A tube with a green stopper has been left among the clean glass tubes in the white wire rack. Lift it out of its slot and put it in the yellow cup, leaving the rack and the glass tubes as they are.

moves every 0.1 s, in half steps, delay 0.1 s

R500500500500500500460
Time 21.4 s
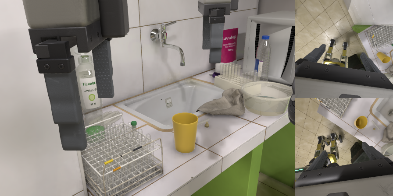C522 R531529387500600500510500599110e597497406 L482527317500600500510500600110e523487260

R486504507502506501460e487504510
R466512518501514503460e472508519
R442526529502524505461
R422540539503532508500
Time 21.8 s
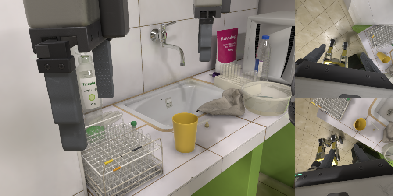C522 R526530390498600501517499599047e594498408 L482527317500600500510500600110e523487260

R416548544505534509500
R416556544505536509500e445500511
R418562543505536509500e443508517
R422568540503536508500
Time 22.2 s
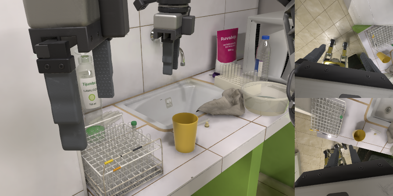C522 R509541399494600505542498591032e584496410 L482527317500600500510500600110e523487260

R427574538505536509500
R432580536505536509500
R441576531505536509500
R453570528505536509500
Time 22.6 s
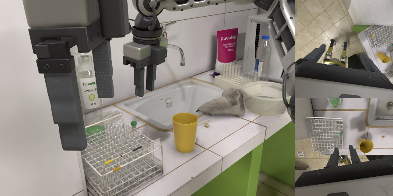C522 R494557407491599510564498576032e572497411 L482527317500600500510500600110e523487260

R465560520505532509500
R477548512503526508500e477516508
R486534507502518505500e486520513
R491522505
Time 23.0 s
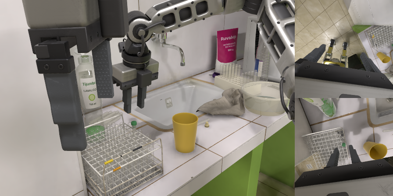C522 R487569411489598515580500561032e564499411 L482527317500600500510500600110e523487260

R495512502
hold
hold
R502502501
R503516499
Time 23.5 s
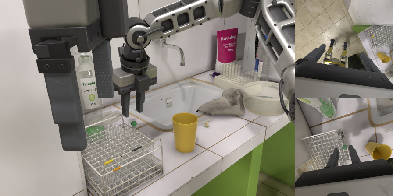C522 R486572412488598516581500559032e562500413 L482527317500600500510500600110e523487260

R504530500
R503532499
R500526500
R500520500
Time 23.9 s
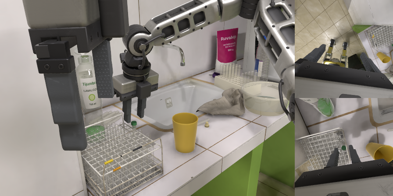C522 R487577412488598516580500559032e562502413 L482527317500600500510500600110e523487260

R500514500
R500506500
hold
hold
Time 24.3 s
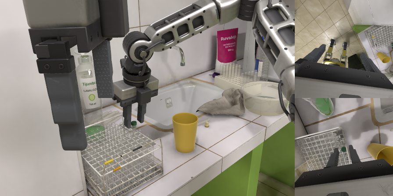C522 R487580412488598516580500559032e561502414 L482527317500600500510500600110e523487260

R500500500500500500468
hold
hold
hold
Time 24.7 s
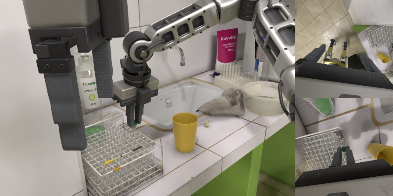C522 R487580412488598516580500559014e561502414 L482527317500600500510500600110e523487260

R500492500
R500480500
R500462500
R500444500
R500428500
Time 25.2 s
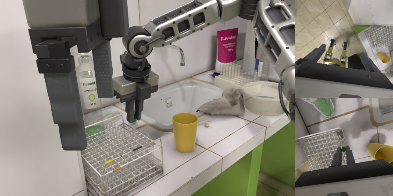C522 R487575412488598516580500559014e562502413 L482527317500600500510500600110e523487260

R500416500
R502414501
R504418502e509490493
R518436508e521504507
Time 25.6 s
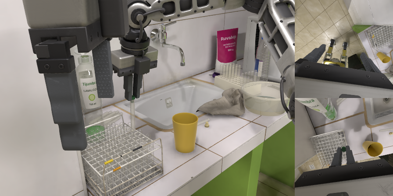C522 R487558412488598516581500559014e565498411 L482527317500600500510500600110e523487260

R541456520
R568476534499500497500
R589490541495500496500e578530527
R594500540492500494500e576536526
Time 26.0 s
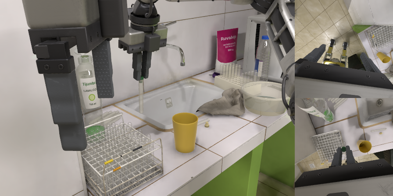C522 R496548416488598516581500559014e574500414 L482527317500600500510500600110e523487260

R586506537489500491500
R571514528488500488500
R550522519486500487500
R534524512488500488500
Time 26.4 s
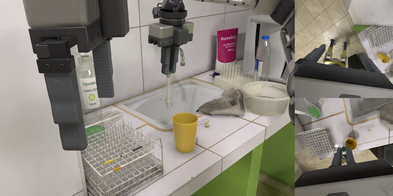C522 R514549423493599507580501559014e588509419 L482527317500600500510500600110e523487260

R521520507491500492500
R512512503494500493500
hold
hold
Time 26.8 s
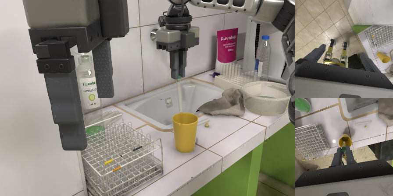C522 R519553425500600500580500559014e590513421 L482527317500600500510500600110e523487260

hold
hold
R500522500
R502548501
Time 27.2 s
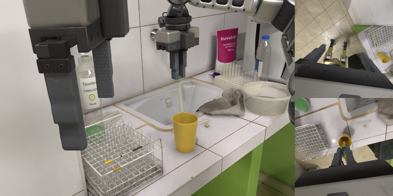C522 R519553425500600500580500559014e589513421 L482527317500600500510500600110e523487260

R502574501
R500588500e509528510
R500582500
R500566500
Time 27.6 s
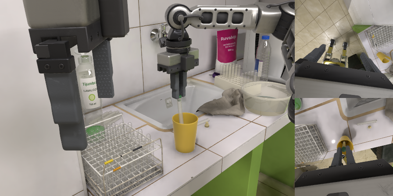C522 R519569425501600500580500559014e591518423 L482527317500600500510500600110e523487260

R500548500
R500534500
R500520500
R500512500
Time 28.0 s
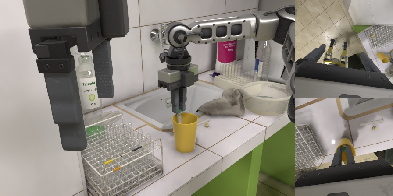C522 R519579425500600500580500559014e591521424 L482527317500600500510500600110e523487260

R500506500
hold
hold
R500500500500500500530
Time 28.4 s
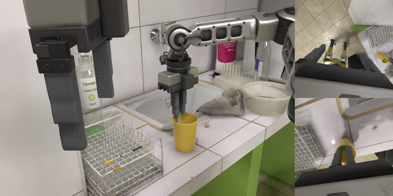C522 R519580425500600500580500560014e591521424 L482527317500600500510500600110e523487260

hold
hold
hold
R500496500
R503482499
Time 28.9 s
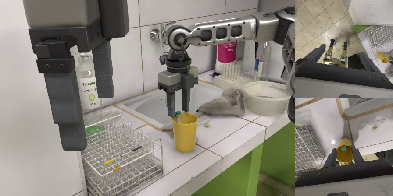C522 R519580425500600500580500560044e591521424 L482527317500600500510500600110e523487260

R503464497
R505440493
R510424487
R517418481
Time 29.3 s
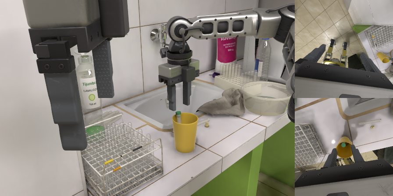C522 R520573424500600500580500559044e592520423 L482527317500600500510500600110e523487260

R521422476
R518438477
R513460484
R508482492
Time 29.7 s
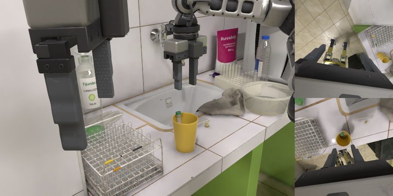C522 R524556419500600500580500559044e595515420 L482527317500600500510500600110e523487260

hold
R500500500
hold
hold
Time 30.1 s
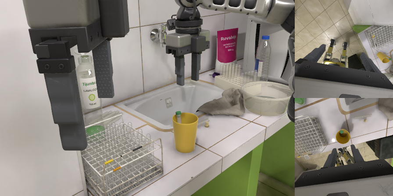C522 R525554418500600500580500559044e595514420 L482527317500600500510500600110e523487260

hold
hold
hold
hold
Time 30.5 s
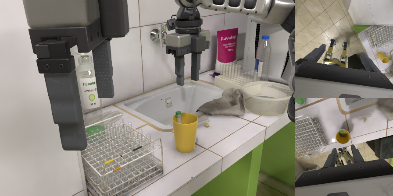C522 R525554418500600500580500559044e595514420 L482527317500600500510500600110e523487260

hold
hold
hold
hold
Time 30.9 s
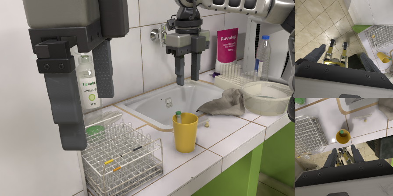C522 R525554418500600500580500559044e595514420 L482527317500600500510500600110e523487260

done
